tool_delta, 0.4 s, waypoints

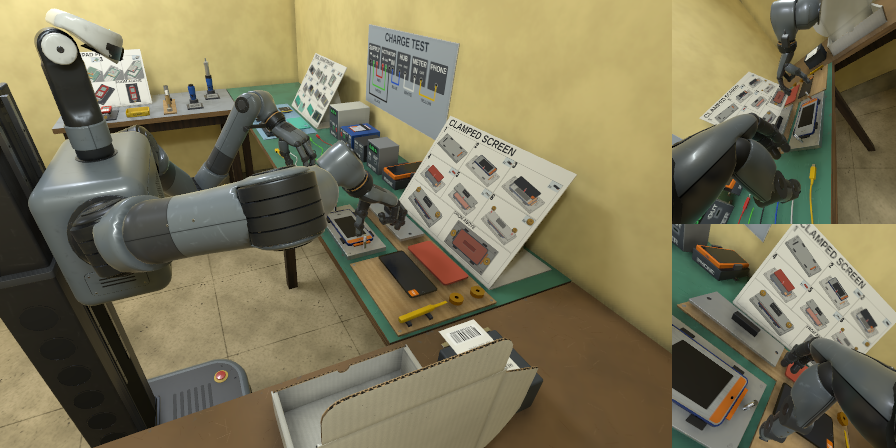R 103 513 772, 2 100 -3, 93 -1 37, 81, tips 17 -2 124, 28 95 125, 6 96 124, -13 40 66. L -110 478 1047, 22 97 -6, -81 21 54, 40, tips 17 -18 123, 26 -75 125, 6 -75 124, -13 -41 67. Base. Camera 1398, 0 55 84, 100 0 0

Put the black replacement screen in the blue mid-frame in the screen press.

R403520513501501500501t500500500i500500501m500499500r500500501 L500500500500500500499t500500500i500500500m500500500r500500500 B500500500
